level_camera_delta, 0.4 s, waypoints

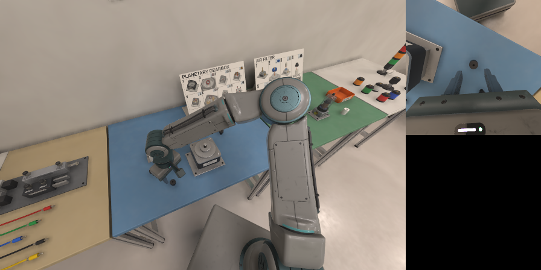R -135 596 277, 1 100 0, -60 1 -80, 48. Base. Head 26 50. Camera 690, 0 77 64, 100 0 0

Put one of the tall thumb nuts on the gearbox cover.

R500527500500499500500 B500500500
